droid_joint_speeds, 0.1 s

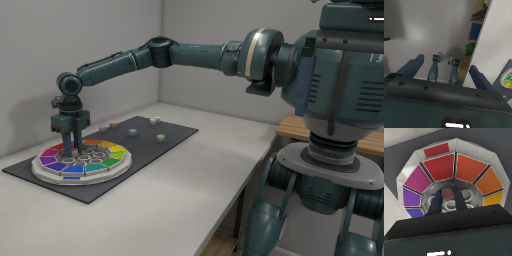R joints 35 90 -56 65 100 -71 57, 315 -683 818, 1 0 -100, -99 -10 -1, 27. L joints 122 16 -99 75 -60 98 -121, 478 51 1126, 0 0 -100, 0 -100 0, 110. Torso joints 352. Base. Camera 874 62 1215, -82 -48 -32, -52 85 7

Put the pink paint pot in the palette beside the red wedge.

[0.00, 0.01, 0.00, 0.00, 0.02, 0.01, 0.00, 0.67, 0.00, 0.00, 0.00, 0.00, 0.00, 0.00, 0.00, 0.00, 0.001, 0.000, 0.000, 0.00]
